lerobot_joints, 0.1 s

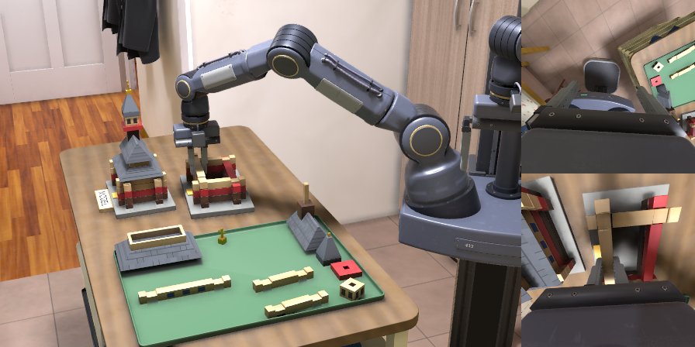R joints 76 38 -38 64 30 67 42, 6 -749 83, 0 0 -100, -45 89 0, 18. L joints -48 30 -1 80 -13 86 50, 373 -58 319, 0 0 -100, 0 -100 0, 110. Torso joints 578. Base. Camera 1584 -170 838, -88 -23 -42, -25 97 -1
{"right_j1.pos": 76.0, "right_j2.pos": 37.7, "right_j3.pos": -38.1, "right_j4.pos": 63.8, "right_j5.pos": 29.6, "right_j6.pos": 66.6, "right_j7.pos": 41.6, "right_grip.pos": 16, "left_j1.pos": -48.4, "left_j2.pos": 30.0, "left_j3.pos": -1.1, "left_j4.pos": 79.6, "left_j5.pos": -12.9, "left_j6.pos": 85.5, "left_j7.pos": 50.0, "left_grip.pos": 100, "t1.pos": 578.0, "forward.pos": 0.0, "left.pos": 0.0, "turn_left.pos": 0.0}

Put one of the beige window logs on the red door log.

{"right_j1.pos": 75.8, "right_j2.pos": 37.5, "right_j3.pos": -38.2, "right_j4.pos": 64.1, "right_j5.pos": 29.5, "right_j6.pos": 66.3, "right_j7.pos": 41.6, "right_grip.pos": 30, "left_j1.pos": -48.4, "left_j2.pos": 30.0, "left_j3.pos": -1.1, "left_j4.pos": 79.6, "left_j5.pos": -12.9, "left_j6.pos": 85.6, "left_j7.pos": 50.0, "left_grip.pos": 100, "t1.pos": 578.0, "forward.pos": 0.0, "left.pos": 0.0, "turn_left.pos": 0.0}
